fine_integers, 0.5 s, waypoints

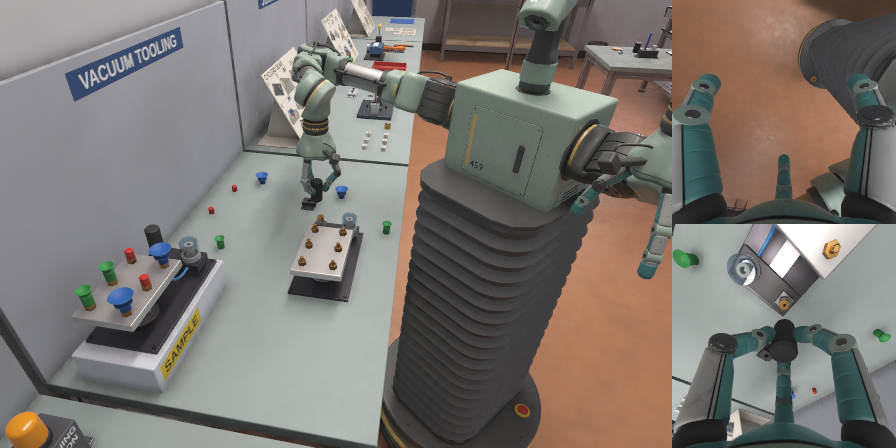R 350 -324 153, 0 0 -100, 78 -63 0, 24, tips 0 -20 146, 17 10 145, -18 10 145. L 268 326 346, 0 0 -100, 0 -100 0, 142, tips 0 82 147, 71 -41 147, -71 -41 147. Base. Camera 904 443 700, -51 -64 -57, -78 62 1
34985,-32369,15273,28281,13570,-12,2362,0,-1964,14599,1684,1011,14546,-1752,993,14540,26847,32559,34552,31405,9,-50,14210,0,8201,14657,7109,-4106,14652,-7110,-4103,14653,0,0,0

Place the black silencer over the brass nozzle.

35231,-30218,13604,27264,15704,61,885,0,-789,14101,206,161,13798,-239,162,13779,26822,32540,34566,31403,9,-27,14210,0,8202,14656,7110,-4106,14652,-7110,-4104,14653,3,1,0
